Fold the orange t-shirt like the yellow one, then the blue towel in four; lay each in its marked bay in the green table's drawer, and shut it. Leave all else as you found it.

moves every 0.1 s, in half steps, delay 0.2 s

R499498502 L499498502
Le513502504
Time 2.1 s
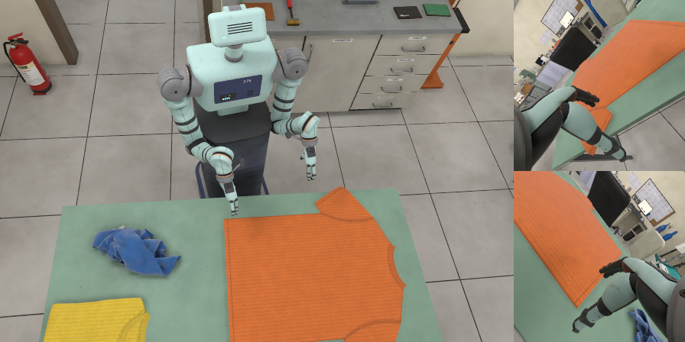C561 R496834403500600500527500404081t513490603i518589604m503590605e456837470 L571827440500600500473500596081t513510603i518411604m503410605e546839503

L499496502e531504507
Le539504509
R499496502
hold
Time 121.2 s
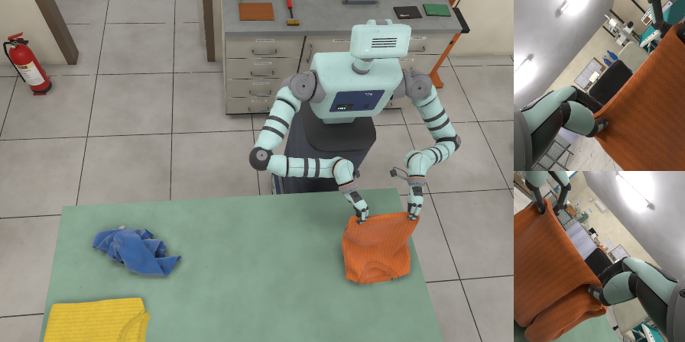C561 R613815381516586452542450424000t519537602i517551606m502546604e522788426 L662815385499585448506552585001t512465602i519453605m509450606e721814470

R496538542498504498500 L496538540496498500500
R496538540496504498500 L496538540
R496538540496504496500 L496538540498500502500
R496538540496504496500e498536522 L496538540496498502500
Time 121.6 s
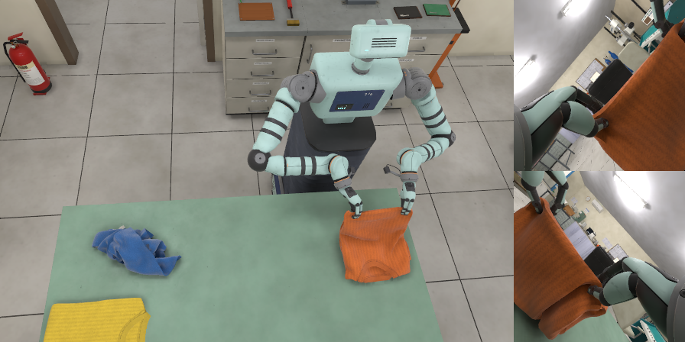C561 R612824390516585450539448424000t519537602i517552606m502546604e521798431 L661824394500584446505554584001t512465602i519453605m509450606e721820480

R496538538496502498500 L496538538
R495538536496502498500 L497536536496500500500
R495536536496504496500 L497536536496500502500e504510541
R497536536496504496500 L497536536496498502500e502508538
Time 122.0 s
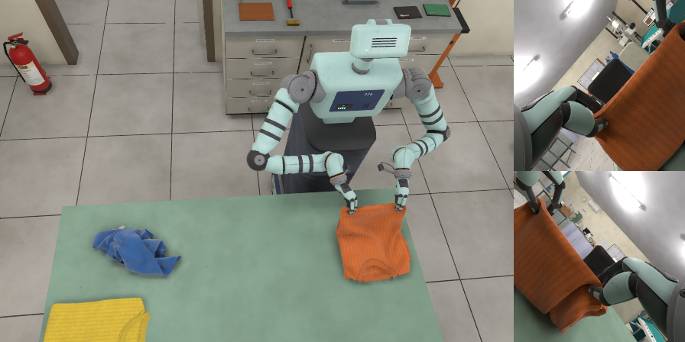C561 R612833398518583448536445425000t519537602i517552606m502546604e520806437 L660833402500583444504556583001t512465602i519453605m509450606e720824490

R497536534496504498500 L497534534496498500500
R497534532496504498500 L497534532496498500500
R497532532496502498500e502524522 L497534532
R495530530496502496500e500520520 L497532530496500502500
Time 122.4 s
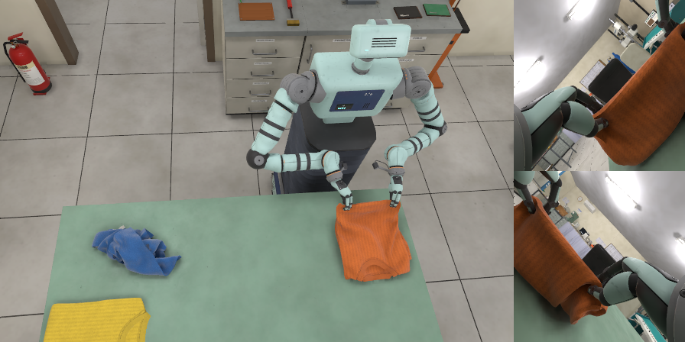C561 R611842405518581445533442425000t519537602i518552606m502546604e520814443 L659842409500581441503559581001t512465602i519453605m509450606e720826499

R495530528498504496500e502522522 L497530528496500502500
R497530528498504498500 L497528528496498500500
R497528526496504498500 L499528526496498500500
R496526524496506496500 L498526524
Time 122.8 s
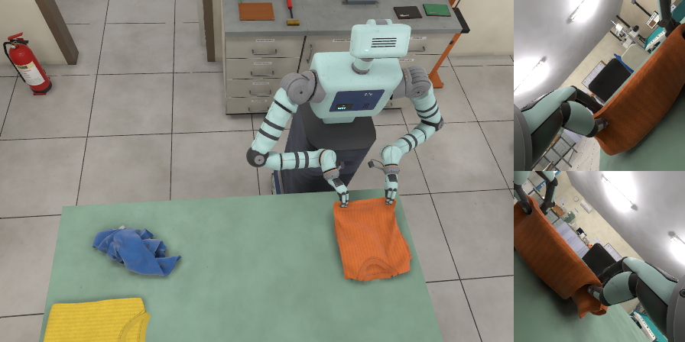C561 R610849411519580443530440426000t519537602i518552606m502546604e521819448 L659849416500579439502561579001t512465602i519453605m509450606e718828507

R498524524496504496500 L498524524496498502500
R498522522496504498500 L498522522
R496520520496504498500 L498520520
R496518518498504498500e505510513 L498518518498500500500e499500512
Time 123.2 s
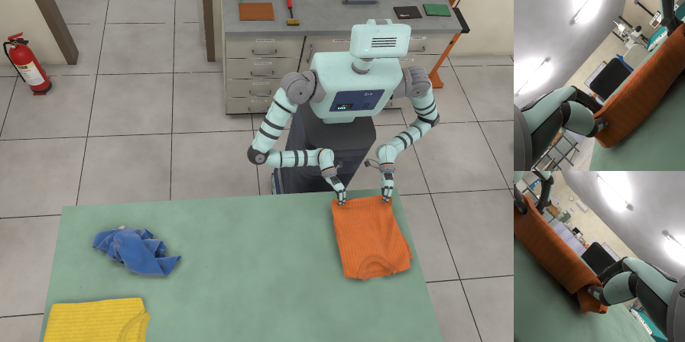C561 R610855416519578440526437427000t519537602i518552606m502546604e522824454 L658855420500578437500563578001t512465602i519453605m509450606e717829513

R498516518498502498500 L498516516496498500500e499500512
R499508512498502498500 L501508510
L499500506
hold
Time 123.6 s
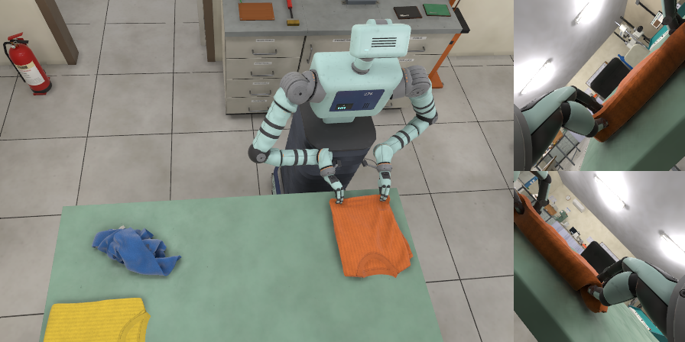C561 R610859419519576438523436427000t519537602i518552606m502546604e523826457 L658859423501577436500564577001t512465602i519453605m509450606e716829515

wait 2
Rt500530482i498471485 Lt506470482i497524487m495515492
R500498502t498520491i499479491m502494497 Lt504479491i498516493m495511495
Rt495501499i500492497m501501500 Lt502497499i499504498m496504497
R498498504t494492502i500498499m501503501 L500498504t502506502i499498500m500501499
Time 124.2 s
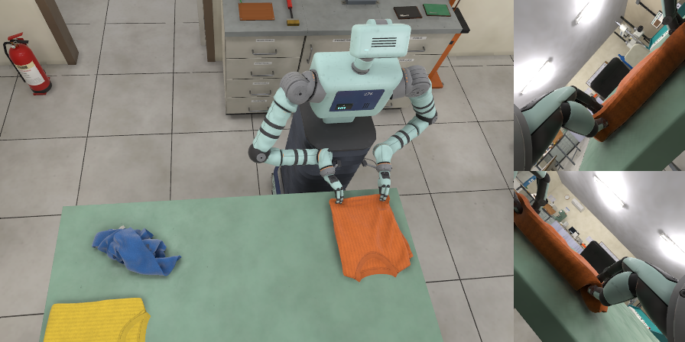C561 R610859419519576438523436427000t519537603i518552606m502546604e523826457 L658859423501577436500564577001t511465602i519452605m505449607e716829515

R497498506t494490501i501499499m501505501 L499498506t502508502i498496500m500499499
Rt494490501i501502499m501506501 Lt502509501i498495500m500497499
R500498504t496492500 L500498504t501507500i498495499
R500498504t499494500i500506500m500505500 L499498506t501508499i499494499m500494499
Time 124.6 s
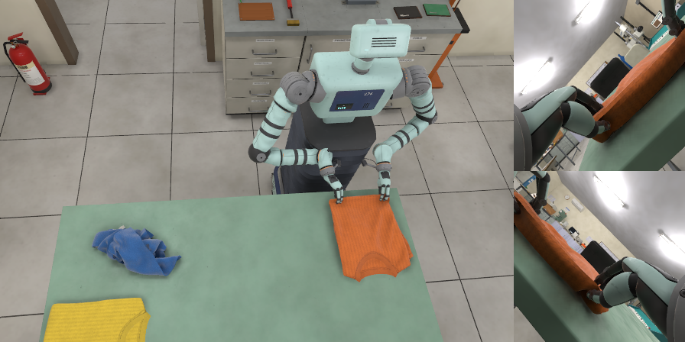C561 R610859419519576438523436427010t514528604i518551606m503550605e523826457 L658859424501577436500564577011t512472605i518449606m503449606e716829516

R499498506t501498500i500504500 L499498506t500502500i500497500m500497500
Rt501497500i500506500m500505500 Lt500503500i501496500m500495500
R500498504t501498500 L500498504t499503500i501496500m500495500
R500498504t501496500i500504500m500504500 L500498504m500496500
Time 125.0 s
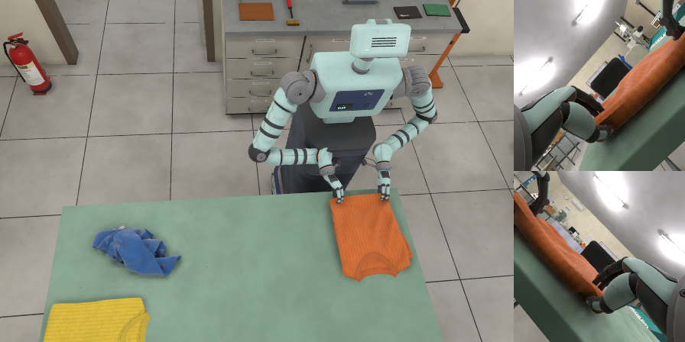C561 R609859420519576438523436427021t512522604i518556605m503556605e523826458 L658859425501577436500564577023t513479604i517444605m503444605e716829516

L498498504
Rt500498500 Lt500501500
hold
hold
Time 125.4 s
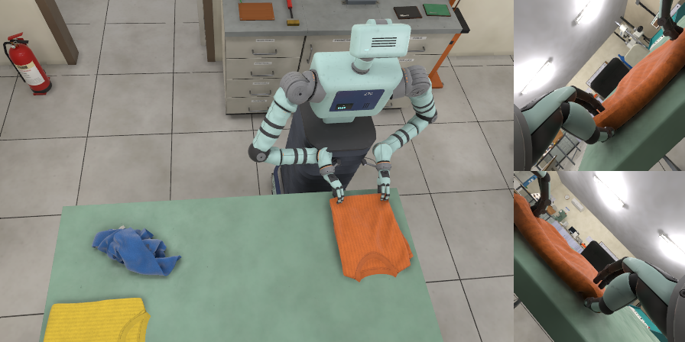C561 R610859420519576438523436427029t513518604i518560605m503560605e523826458 L658859425501577436500564577029t513482604i518440605m503440605e716829517

hold
hold
L502498502
hold
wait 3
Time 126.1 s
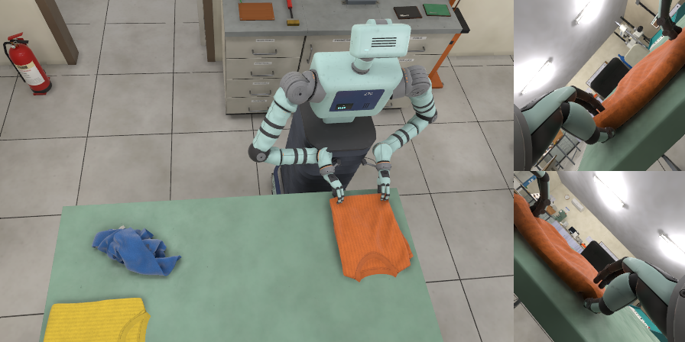C561 R610859420519576438523436427029t513518604i518560605m503560605e523826458 L658859425501577436500564577030t513482604i518440605m503440605e716829517

hold
B499500500
hold
B498500500
B498500500
B498500500
B497500500
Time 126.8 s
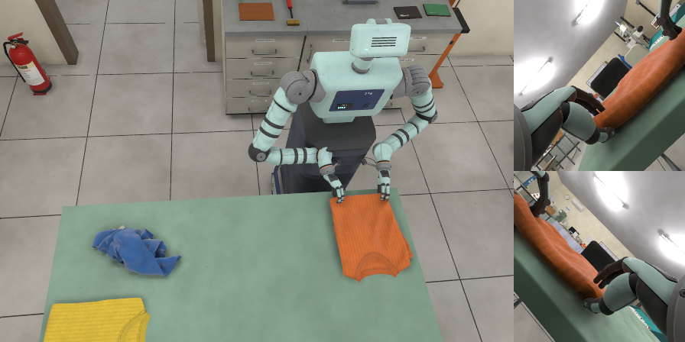C561 R609859421519576438523436427029t513518604i518560605m503560605e522826459 L658859426501577436500564577030t513482604i518440605m503440605e716829517

B497500500
B497500500
B496500500
B496500500
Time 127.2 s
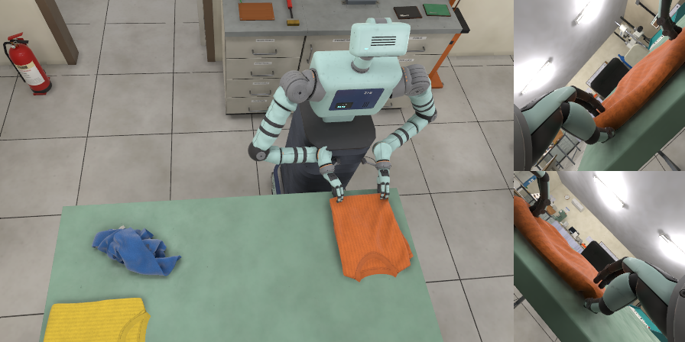C561 R609859422519576438523436427029t513518604i518560605m503560605e522826460 L658859427501577436500564577030t513482604i518440605m503440605e716829519

B496500501
B495500501
B495500500
B495500500
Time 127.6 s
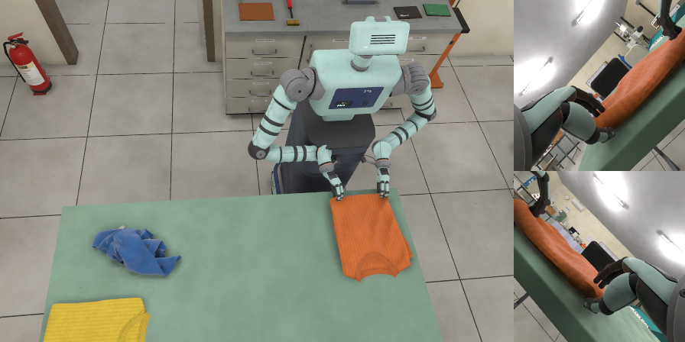C561 R609859424519576438523436427029t513518604i518560605m503560605e522826462 L658859429501577436499564577030t513482604i518440605m503440605e715829521

B495500500
B495500500
B495500500
B495500500
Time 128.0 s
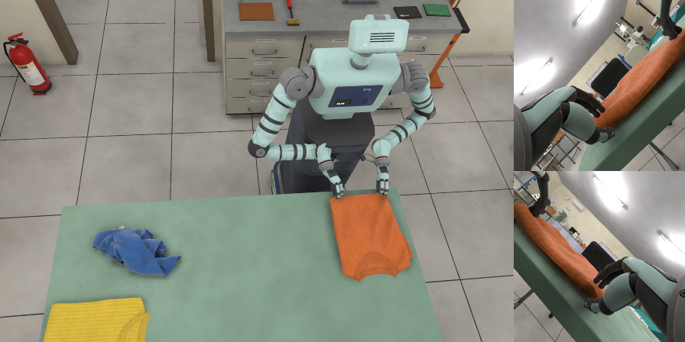C561 R609859426519576438523436427029t513518604i518560605m503560605e522826464 L658859431501577436499564577030t513482604i518440605m503440605e715829523

B495500500
B495500500
B495500500
B495500500
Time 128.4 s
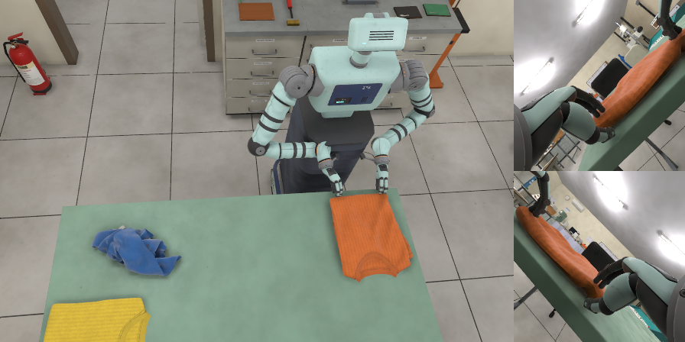C561 R609859429519576438523436427029t513518604i518560605m503560605e522826466 L658859433501577436499564577030t513482604i518440605m503440605e715829525

B495500500
B495500500
B495501500
B495501500
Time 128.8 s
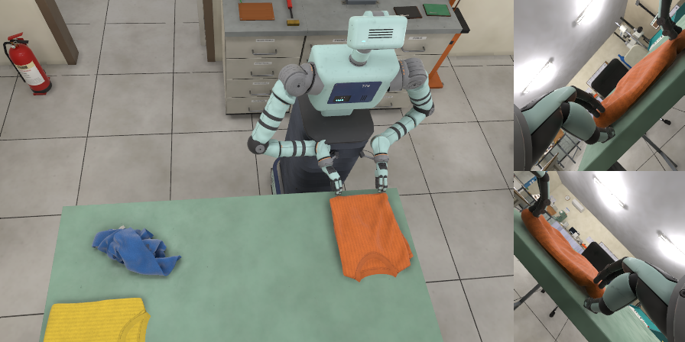C561 R609859431519576438523436427029t513518604i518560605m503560605e522826468 L657859436501577436499564577030t513482604i518440605m503440605e715829527

B495500500
B495500500
B495500500
B496500500
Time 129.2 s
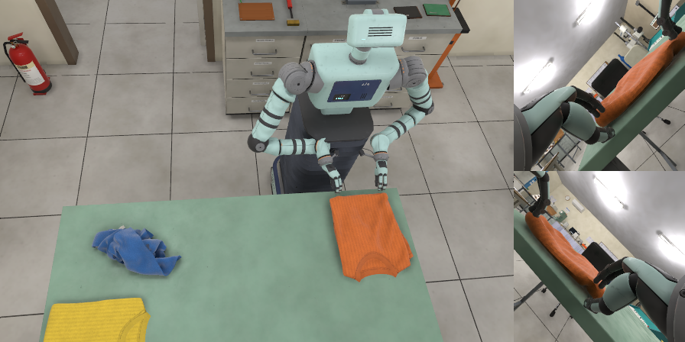C561 R609859433519576438523436427029t513518604i518560605m503560605e522826471 L657859438501577436499564577030t513482604i518440605m503440605e715829530

B497500500
B497500500
B496500500
B497500500
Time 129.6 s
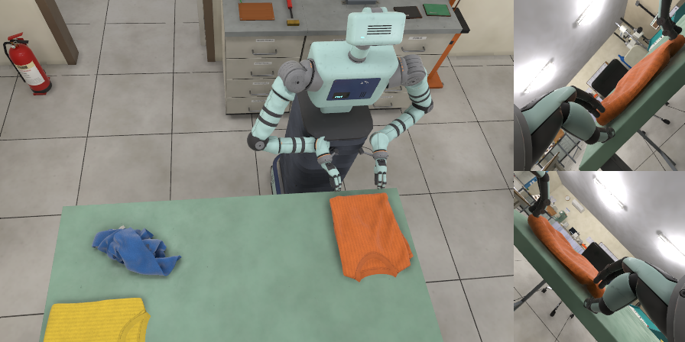C561 R608859435519576438523435427029t513518604i518560605m503560605e521826472 L657859440501577436499564577030t513482604i518440605m503440605e715829531

B498500500
B498500500
B498500500
B498500500
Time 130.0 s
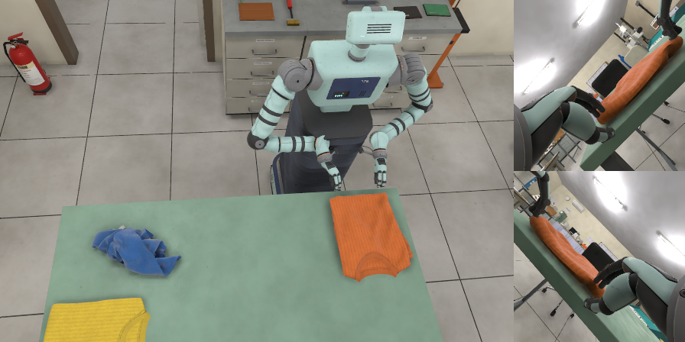C561 R608859436519576438523435427029t513518604i518560605m503560605e521826473 L657859441501577436499564577030t513482604i518440605m503440605e714829533

hold
hold
hold
B495500500
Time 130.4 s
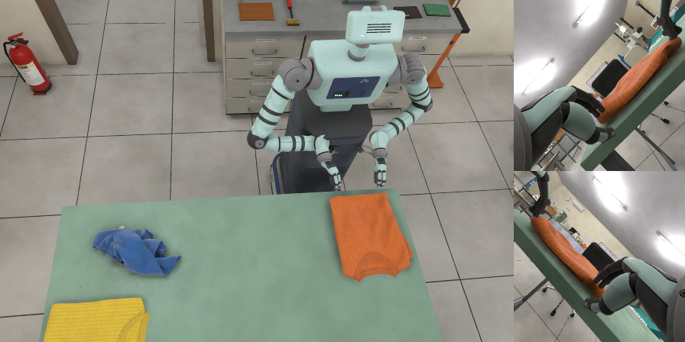C561 R608859437519576438523435427029t513518604i518560605m503560605e521826474 L657859442501577436499564577030t513482604i518440605m503440605e714829533

B485500500
L499494506 B477500501
B477500501
B486500500
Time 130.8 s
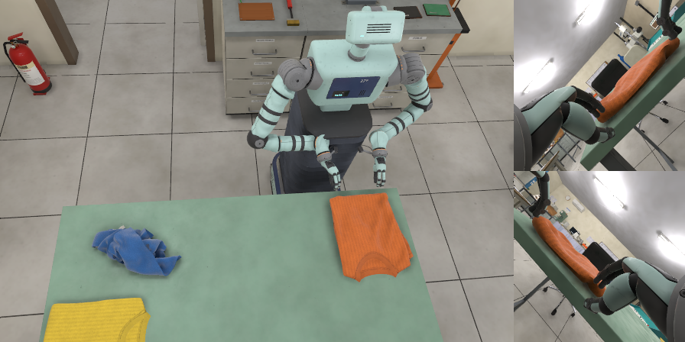C561 R608860440519577439523436427029t513518604i518560605m503560605e521827480 L657860445501577436499564577030t513482604i518440605m503440605e714829539

hold
hold
hold
hold
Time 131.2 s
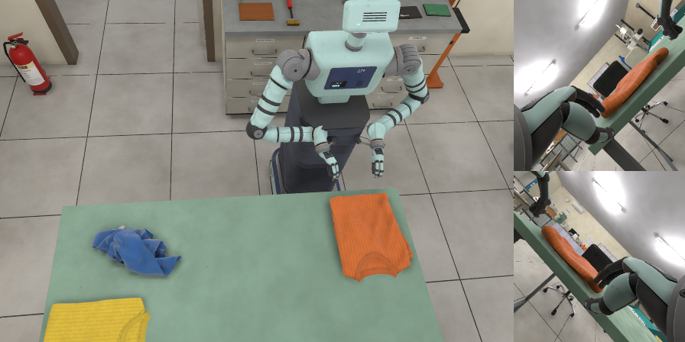C561 R607859447519576438523435427029t513518604i518560605m503560605e520826483 L656859452501576435499565576030t513482604i518440605m503440605e713829542

hold
hold
hold
hold
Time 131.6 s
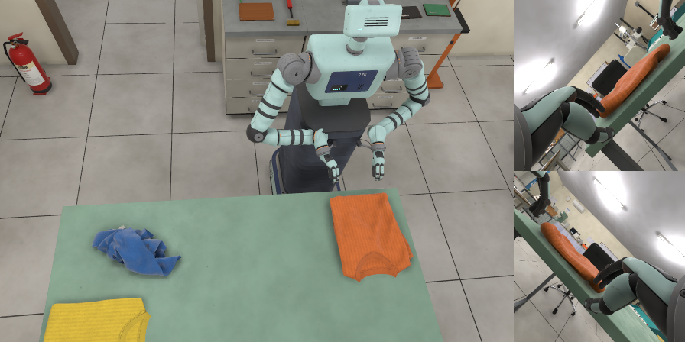C561 R607859446519576438523435427029t513518604i518560605m503560605e520826483 L656859451501577436499564577030t513482604i518440605m503440605e713829543

R487484493506500503500t500499500i500501500m500501500 L505486494506500501500t500501500i500499500m500499500
R471466489512500503500t500497500i500503500m500502500 L511472493510502499500t500502500i500497500m500498500
R461458486514500503500 L515462493514504499500
R456452481516500506500m500502500e456456481 L517456490516504500500t500503500i500497500m500497500
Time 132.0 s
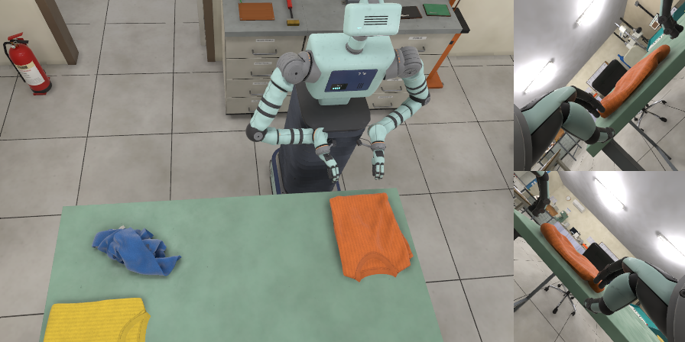C561 R605857445518579441524438425030t513518604i518561605m503561605e517824482 L657858450501578438499562578030t513482604i518439605m503439605e715828541

R448448477520500506500t500498500i500502500m500503500e450446477 L521452486516504500500
R442446474521502506500t500498500i500502500e446436478 L524450484520504500500t500503500i500498500m500497500
R439444472521500506500t500497500i500502500m500503500e444422480 L526448481522504500500i500498500
R435444469521498508500t500498500e441408482 L528446479522506500500
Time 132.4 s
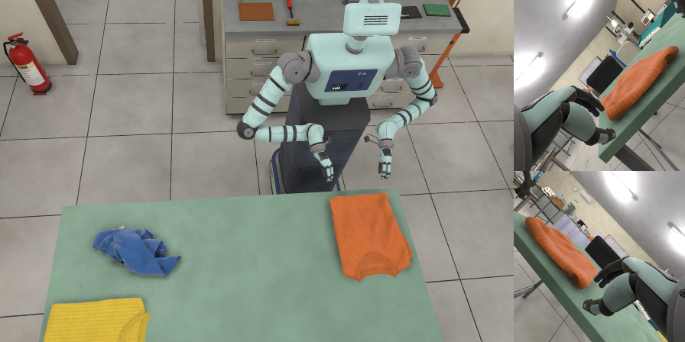C561 R594847441515587452526450417036t513515604i518563605m503564606e505812478 L661849448499586448502552586036t512485604i518436605m503436605e723822535

R433448467519498508500m500501500e443398488 L530446477520508498500
R433450465518498506500e446388499 L531446475520508498500
R433452465518498506500e453388507 L533450473520508498500
R437456466516498506500e462396514 L533454473518508498500
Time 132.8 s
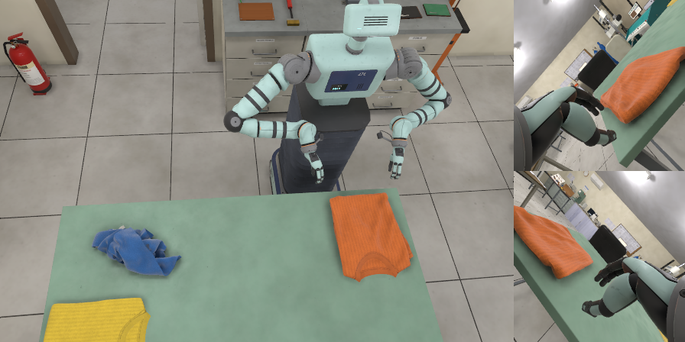C561 R580836434511594467530465411040t512513604i518565605m503566606e492789476 L668837443498593463507537593039t512487604i518435605m503434605e732810523

R441462468514498505500 L531458475516508500500
R445466470514498505500 L528460477516508500500
R452472473512498503500 L524468478514506499500
R462478478508498503500 L520474482510504499500
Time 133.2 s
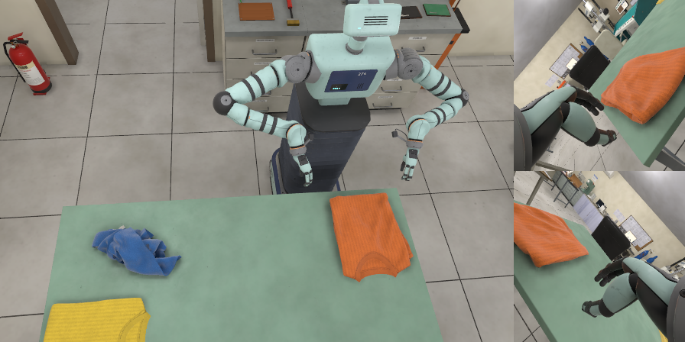C561 R566828426507597478533477408040t512513604i518565605m503566606e486769480 L675828437497597476514524596039t512487604i518435605m503434605e739795515

R479486488504498502500 L513484489506502499500
L504492498
R498498502
hold
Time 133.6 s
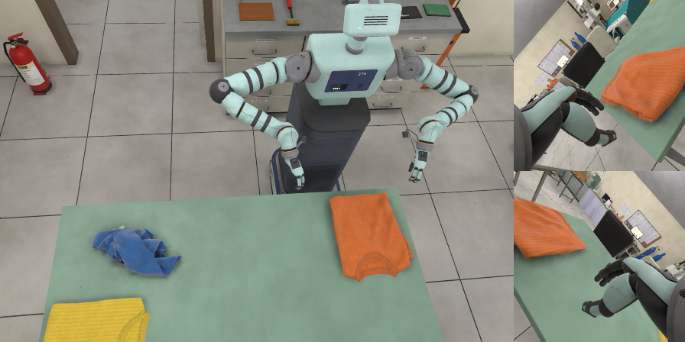C561 R559824422506598484535483408040t512513604i518565605m503566606e484763482 L679824433497599483516517597039t512487604i518435605m503434605e740789512

hold
B500497500
B501492500
B502487500
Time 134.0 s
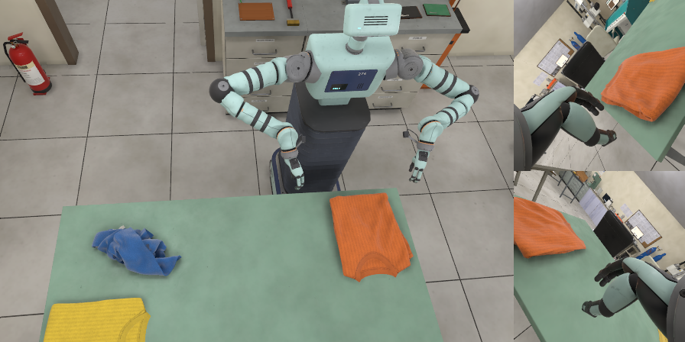C561 R559824422506598484534483408040t512513604i518565605m503566606e484763482 L679824434497599483516517597039t512487604i518435605m503434605e740790512

B502482500
B503476500
B503471500
B504466500
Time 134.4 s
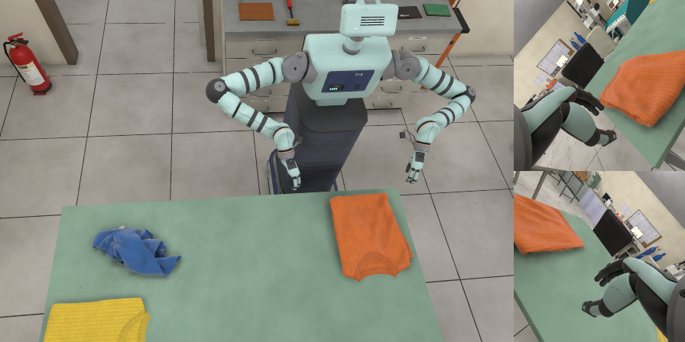C561 R553824421506598484534483408040t512513604i518565605m503566606e476763481 L672824432497599483516517597039t512487604i518435605m503434605e732790510

B505461500
B505457500
B505453500
B506449499
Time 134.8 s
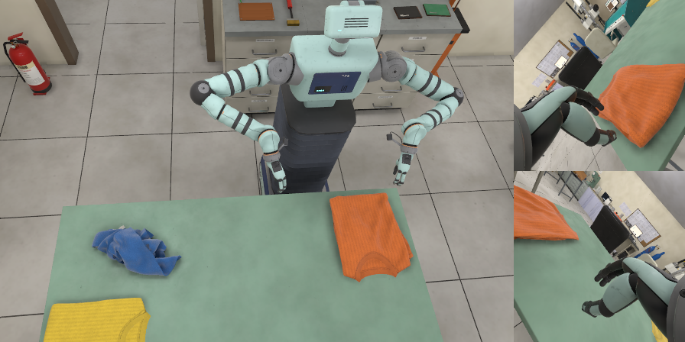C561 R537824417506598484534483408040t512513604i518565605m503566606e459763477 L657824429497599483516517597039t512487604i518435605m503434605e715790507

B507445499
B507442500
B507439500
B508436500
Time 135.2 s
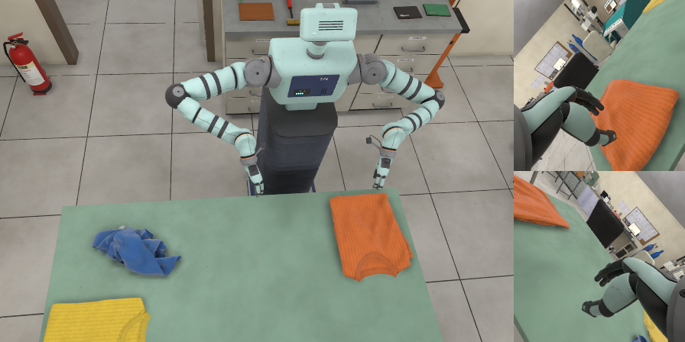C561 R514824412506598484534483408040t512513604i518565605m503566606e435763471 L633824423497599483516517597039t512487604i518435605m503434605e691790501

B508433500
R498498502 B508432500
B508431500
B509429499
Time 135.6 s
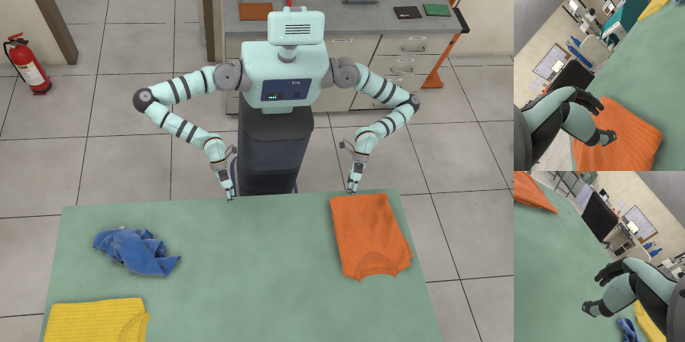C561 R485824405506598484534483408040t512513604i518565605m503566606e406763465 L605824417497599483516517597039t512487604i518435605m503434605e662790495

B509428499
B508429500
B508429500
B509429500
